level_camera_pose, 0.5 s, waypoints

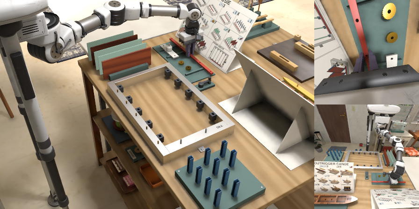R 161 963 1512, -1 100 0, -87 0 -50, 14. Base. Camera 992, 0 65 76, 100 0 0
R540741628499600500413500450014 B500500500

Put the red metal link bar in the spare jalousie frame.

R539730627499600500413500451000
